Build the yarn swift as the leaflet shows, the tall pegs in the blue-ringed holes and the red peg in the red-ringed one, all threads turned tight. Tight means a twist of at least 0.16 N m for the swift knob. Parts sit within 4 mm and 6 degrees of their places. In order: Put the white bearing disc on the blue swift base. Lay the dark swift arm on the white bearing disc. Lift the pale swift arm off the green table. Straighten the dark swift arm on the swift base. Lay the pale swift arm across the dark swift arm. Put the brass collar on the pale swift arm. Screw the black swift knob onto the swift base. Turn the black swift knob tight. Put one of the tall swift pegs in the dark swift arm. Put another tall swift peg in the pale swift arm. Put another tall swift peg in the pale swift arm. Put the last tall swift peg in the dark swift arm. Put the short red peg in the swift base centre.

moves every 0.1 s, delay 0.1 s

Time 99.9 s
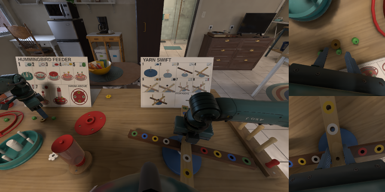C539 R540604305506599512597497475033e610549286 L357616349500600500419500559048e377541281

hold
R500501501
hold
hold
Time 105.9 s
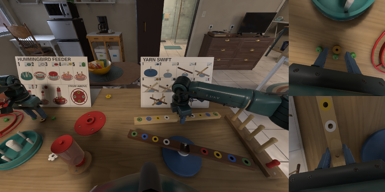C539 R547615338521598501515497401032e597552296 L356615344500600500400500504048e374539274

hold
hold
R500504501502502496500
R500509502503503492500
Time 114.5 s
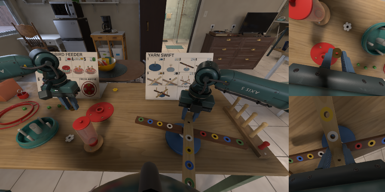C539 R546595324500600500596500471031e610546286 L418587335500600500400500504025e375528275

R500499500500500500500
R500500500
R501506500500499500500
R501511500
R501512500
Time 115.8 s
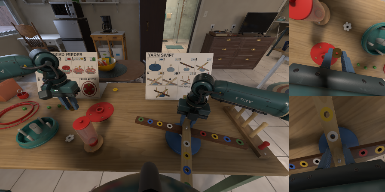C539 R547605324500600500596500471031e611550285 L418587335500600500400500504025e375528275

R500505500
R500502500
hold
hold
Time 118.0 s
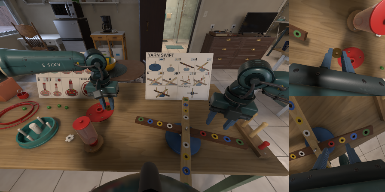C539 R570588310500600500591500459048e627542262 L461588336499600500400499504025e398522298

R549504471500508500500 L556501495
R549504471500508500500 L556501494
R549504471500508500500 L556500492e547496515
R549504472500508500500 L555500490
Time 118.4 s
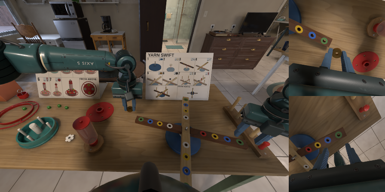C539 R594590296500600500585500448048e633538229 L488588334499600500400499504025e422521309

R549504472500508500500 L555501488
R548504472499508500500e492496454 L555501485
R547503473499507499500e490497459 L554500483
R541503477500506499500 L554500482
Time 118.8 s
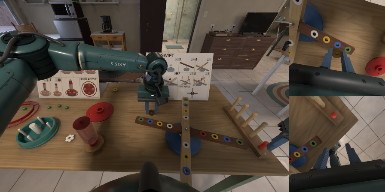C539 R612592285500600500579500439048e631536213 L509589329499600500400499504025e438521312

R531503482500505500500 L553501482
R519502489500504500500 L552503482
R508501495 L550506483
L541511486
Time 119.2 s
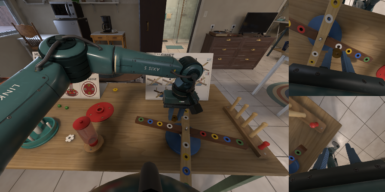C539 R626593277500600500574500433048e627534202 L532589321499600500400500504025e459523310

L526516491
L512515496
L504508499
hold
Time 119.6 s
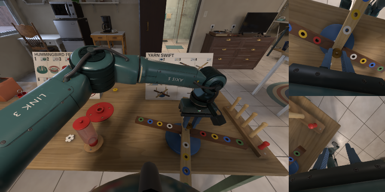C539 R626593277500600500574500433048e627534202 L544595317500600500400500504025e471527307

hold
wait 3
L500500501
hold
hold
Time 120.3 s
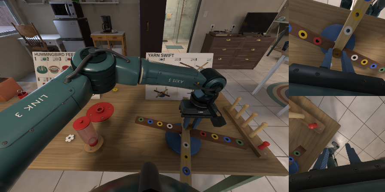C539 R626593277500600500574500433048e627534202 L545595317500600500400500504025e472528307

hold
L498499503
L497500505
L498501505
L500502502
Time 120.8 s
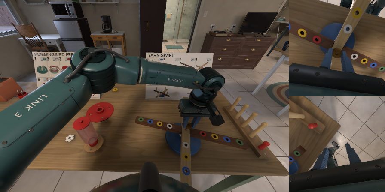C539 R626593277500600500574500433048e627534202 L544595318500600500400500504025e471528307

L500503500
L500505499
L500507500
L500508500
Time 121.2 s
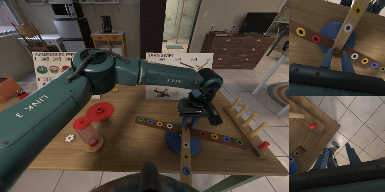C539 R626593277500600500574500433048e627534202 L544597319500600500400500504025e471528307

L500511500
L500513500
L500510500
L500506500
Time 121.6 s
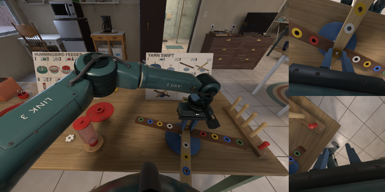C539 R626593277500600500574500433048e627534202 L544601319500600500400500504025e472531307

L500503500
hold
hold
L500501500500500500517
hold
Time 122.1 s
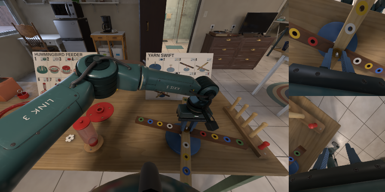C539 R626593277500600500574500433048e627534202 L544603319500600500400500504025e472532307

hold
hold
hold
hold
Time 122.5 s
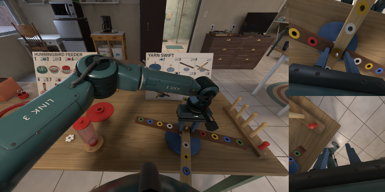C539 R626593277500600500574500433048e627534202 L544603319500600500400500504042e472532307

L500493500
L500482500
L494471502500500500510
L483464504
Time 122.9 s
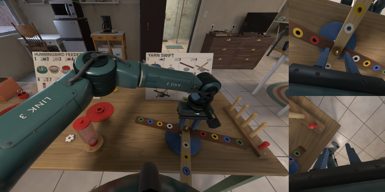C539 R626593277500600500574500433048e627534202 L544598319500600500400500504042e471530307

L469468507
L456480510
L448492511
L446498512
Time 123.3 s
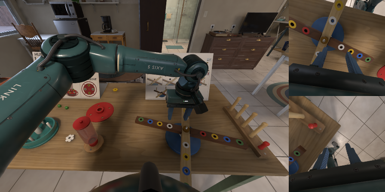C539 R626593277500600500574500433048e627534202 L529587322500600500400500504052e458522310

L445500512
L445501512
L445502512
L446502512
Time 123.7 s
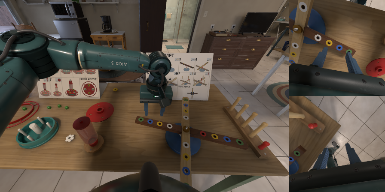C539 R626593277500600500574500433048e627534202 L506587327500600500400500504052e436520311

L446501512e455498489
L446501512
L447500512
L446501511
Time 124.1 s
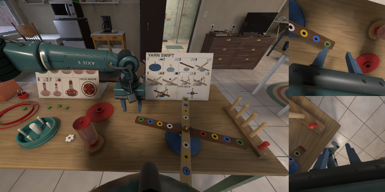C539 R626593277500600500574500433048e627534202 L483587332500600500400500504052e415520307

L446501509
L446501508
L445501507
L445502505
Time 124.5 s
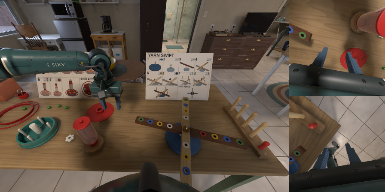C539 R626593277500600500574500433048e627534202 L459588336500600500400500504052e398523299

L445501503e469503472
L445501502
L445500501
L445501499
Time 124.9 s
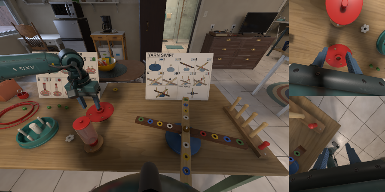C539 R626593277500600500574500433048e627534202 L436588337500600500400500504052e384525287

L445501497500500500500
L445501495
L445501493
L446501492
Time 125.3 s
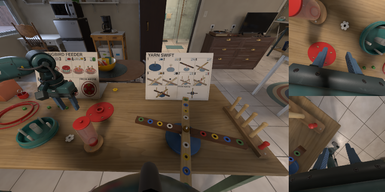C539 R626593277500600500574500433048e627534202 L412589335500600500400500504052e374529273

L446501491
L446501489
L446501487
L446501486
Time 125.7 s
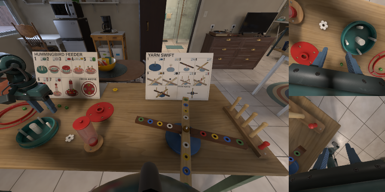C539 R626593277500600500574500433048e627534202 L388589331500600500400500504052e368534261

L447501486
L447501486
L447502486
L447503487501500500500
